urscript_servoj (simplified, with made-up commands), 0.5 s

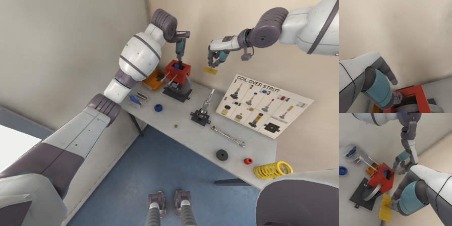R joints -35 116 43 117 78 -27 8, 688 -273 350, 27 -6 -96, 67 73 14, 0, tips 22 48 153, 25 66 156, 9 55 83. L joints 72 9 -42 87 32 -79 26, 828 -122 316, 6 -16 -99, -91 39 -12, 11, tips 21 -36 153, 23 -80 155, 9 -54 93. Torso joints 518. Base. Camera 158 -5 716, 54 -4 -84, -7 -100 0
right: servoj([-0.6189, 2.0262, 0.7464, 2.0402, 1.3543, -0.4726, 0.1441])
right: rq_move(255)
right: set_thumb([0.022, 0.048, 0.153])
right: set_index([0.025, 0.066, 0.156])
right: set_middle([0.009, 0.055, 0.083])
left: servoj([1.2562, 0.1513, -0.7336, 1.5221, 0.5640, -1.3757, 0.4565])
left: rq_move(232)
left: set_thumb([0.021, -0.036, 0.153])
left: set_index([0.023, -0.080, 0.155])
left: set_middle([0.009, -0.054, 0.093])
set_torso([0.518])
set_base([0.000, 0.000, 0.0000])

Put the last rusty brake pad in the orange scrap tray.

right: servoj([-0.6196, 2.0265, 0.7465, 2.0409, 1.3524, -0.4726, 0.1462])
right: set_thumb([0.023, 0.053, 0.152])
right: set_index([0.026, 0.061, 0.154])
right: set_middle([0.009, 0.054, 0.083])
left: servoj([1.2470, 0.1548, -0.7350, 1.5249, 0.5608, -1.3689, 0.4556])
left: rq_move(241)
left: set_thumb([0.021, -0.040, 0.153])
left: set_index([0.023, -0.076, 0.155])
set_base([0.000, 0.000, 0.0002])
